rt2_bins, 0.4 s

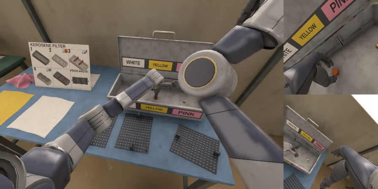R 550 -220 488, 0 0 -100, 100 0 0, 96, tips 15 -12 123, 21 106 124, 4 106 125, -13 107 122, -28 104 102. L 684 21 52, 0 0 -100, -100 0 0, 32, tips 15 -23 124, 24 -70 126, 7 -71 125, -10 -41 66, -21 -39 59. Base. Head 10 45. Camera 115 14 615, 69 12 -71, 17 -99 0

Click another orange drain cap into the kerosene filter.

0 128 128 128 128 128 128 0 128 128 128 128 128 128 128 128 128 128 128 128 128 128 128 127 128 121 128 128 128 170 128 128 128 128 128 128 128 128 128 128 128 128 128 128 128 128 128 128 128 128
